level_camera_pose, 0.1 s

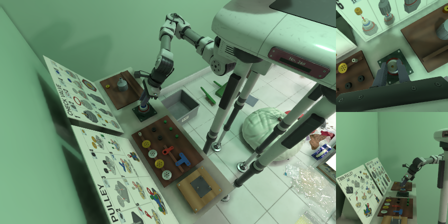R -131 657 555, -50 85 -16, -29 1 96, 25. Base. Camera 744, -1 80 60, 100 1 0
R467664389450585484471501596025 B500500500

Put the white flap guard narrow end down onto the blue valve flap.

R467666389450585484471501596015
